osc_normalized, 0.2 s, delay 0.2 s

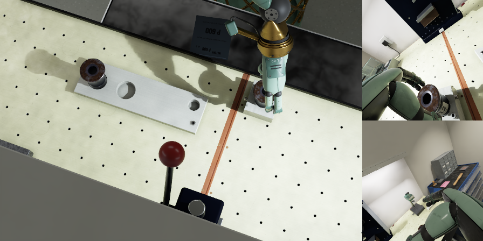R 337 112 440, 23 90 -36, 96 -28 -9, 81, tips 13 -10 103, 18 89 104, 3 90 105. L 287 501 83, 0 0 -100, -28 -96 0, 59, tips 13 -4 105, 17 -75 106, 3 -75 105. Camera 573 786 1182, -9 -27 -96, -91 42 -3

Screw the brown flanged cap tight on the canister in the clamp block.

[0.000, 0.000, 0.000, 0.000, 0.000, 0.000, -1.00, 0.000, 0.000, 0.000, 0.000, 0.000, 0.000, 0.000, 0.000, 0.000, 0.000, 0.000, 0.000, 0.000, 0.000, 0.000, -0.23, 0.000, 0.023, 0.000, 0.000, 0.013, 0.000, 0.000, 0.022, 0.000]
